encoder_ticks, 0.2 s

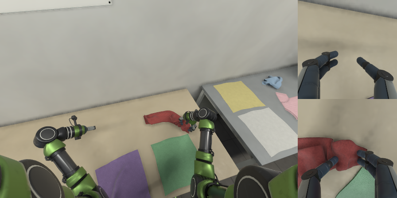R joints 15 1 105 36 -87 118, 494 -263 798, 0 -1 -100, -63 -78 1, 45, tips 0 -31 145, 12 31 147, -12 31 147. L joints 45 -7 125 58 -111 76, 419 371 900, 46 0 -89, 22 -97 12, 45, tips 0 32 146, 12 -31 147, -12 -31 146. Torso joints 599. Base. Head 0 52. Camera 106 1 1599, 62 0 -78, 0 -100 0
2215,2055,3240,2454,1057,3392,45,0,-31,145,12,31,147,-12,31,147,2558,1965,3471,2708,784,2910,45,0,32,146,12,-31,147,-12,-31,146,599,0,0,2048,2048,2635

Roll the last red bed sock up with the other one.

2224,2050,3238,2454,1055,3382,77,0,-50,144,12,47,146,-12,47,146,2557,1966,3472,2708,784,2912,45,0,31,146,12,-30,147,-12,-30,146,599,0,0,2048,2050,2635
